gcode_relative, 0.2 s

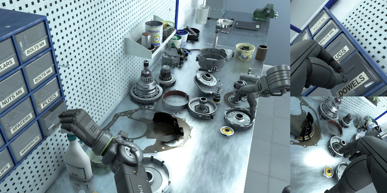R 448 8 300, 0 0 -100, 100 0 0, 81, tips 13 -10 103, 18 89 104, 3 90 105, -11 90 102, -24 88 86. L 450 626 445, 69 70 -17, -12 -12 -98, 0, tips 13 -34 105, 14 -44 105, 6 -38 52, -9 -36 47, -18 -35 42. Camera -138 622 909, 75 -30 -59, -37 -93 0

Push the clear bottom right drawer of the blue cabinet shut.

T2 G91 G1 X3.1 Y3.5 Z0.5
